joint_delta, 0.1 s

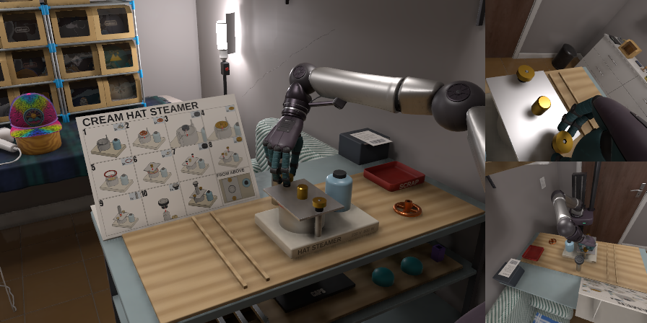R joints 20 59 61 48 -12 95 -94, 608 111 130, 0 0 -100, -44 90 0, 30, tips 16 25 124, 24 69 126, 6 70 125, -10 43 57, -22 41 51. Torso joints 592. Base. Camera -161 690 586, 79 -47 -40, -52 -85 -2

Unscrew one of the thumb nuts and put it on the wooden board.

R521485499536512457537501t499499500i499501500m500500500r500499504l500498505 B500500500
